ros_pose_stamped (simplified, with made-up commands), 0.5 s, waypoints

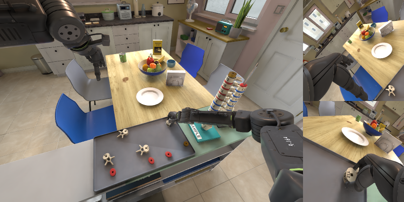R 574 -190 25, -1 20 -98, 100 4 -1, 21, tips 12 15 105, 13 60 105, 5 37 59, -8 34 53, -18 33 48. L 556 120 434, 0 0 -100, -100 0 0, 81, tips 13 10 103, 18 -89 104, 3 -90 105, -11 -90 102, -24 -88 86. Base. Head -8 44. Camera 136 -12 664, 71 -10 -70, -14 -99 0
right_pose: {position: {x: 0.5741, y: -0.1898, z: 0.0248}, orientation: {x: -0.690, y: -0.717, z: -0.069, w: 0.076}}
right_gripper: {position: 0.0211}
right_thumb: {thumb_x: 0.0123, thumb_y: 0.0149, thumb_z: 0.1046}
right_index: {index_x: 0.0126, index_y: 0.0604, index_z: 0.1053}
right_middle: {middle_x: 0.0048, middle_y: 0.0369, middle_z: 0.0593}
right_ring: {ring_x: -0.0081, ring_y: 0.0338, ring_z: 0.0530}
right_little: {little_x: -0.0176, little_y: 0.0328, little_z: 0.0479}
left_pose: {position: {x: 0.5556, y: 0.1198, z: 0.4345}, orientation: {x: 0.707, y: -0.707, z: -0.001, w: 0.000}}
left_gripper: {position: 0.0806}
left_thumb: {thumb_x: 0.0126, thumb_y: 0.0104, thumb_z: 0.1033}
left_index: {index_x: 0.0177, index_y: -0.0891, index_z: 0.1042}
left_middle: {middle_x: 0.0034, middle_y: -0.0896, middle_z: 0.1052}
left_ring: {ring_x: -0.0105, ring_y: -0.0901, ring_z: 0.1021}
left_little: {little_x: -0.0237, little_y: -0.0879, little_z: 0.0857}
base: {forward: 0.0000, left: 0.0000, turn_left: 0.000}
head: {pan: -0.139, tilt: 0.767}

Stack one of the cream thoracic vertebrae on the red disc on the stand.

right_pose: {position: {x: 0.5627, y: -0.1704, z: 0.0449}, orientation: {x: -0.564, y: -0.820, z: -0.047, w: 0.084}}
right_gripper: {position: 0.0061}
right_thumb: {thumb_x: 0.0139, thumb_y: 0.0337, thumb_z: 0.1006}
right_index: {index_x: 0.0147, index_y: 0.0418, index_z: 0.1005}
right_middle: {middle_x: 0.0055, middle_y: 0.0369, middle_z: 0.0551}
right_ring: {ring_x: -0.0081, ring_y: 0.0338, ring_z: 0.0499}
right_little: {little_x: -0.0174, little_y: 0.0336, little_z: 0.0447}
left_pose: {position: {x: 0.5557, y: 0.1198, z: 0.4345}, orientation: {x: 0.707, y: -0.707, z: -0.001, w: 0.001}}
base: {forward: 0.0000, left: -0.0001, turn_left: 0.000}
head: {pan: -0.141, tilt: 0.767}
